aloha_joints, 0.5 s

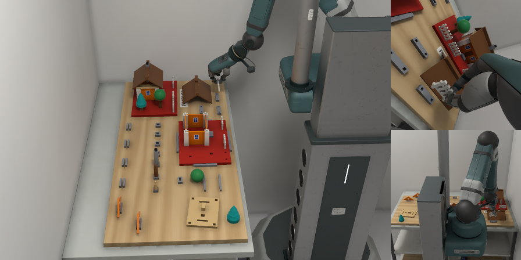R joints -65 32 137 -30 -32, 253 401 97, 35 0 -94, 0 100 0, 0, tips 15 39 124, 16 56 125, 7 44 70. Torso joints 687. Base. Camera -1447 540 1118, 81 -2 -59, -3 -100 -1
[-1.134, 0.558, 2.385, -0.525, -0.562, 0.00, 0.015, 0.039, 0.124, 0.016, 0.056, 0.125, 0.007, 0.044, 0.070, 0.687, 0.000, 0.000, 0.000]

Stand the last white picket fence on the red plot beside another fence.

[-1.136, 0.557, 2.387, -0.526, -0.561, 0.00, 0.015, 0.042, 0.124, 0.017, 0.054, 0.125, 0.007, 0.044, 0.071, 0.687, -0.048, 0.000, 0.000]
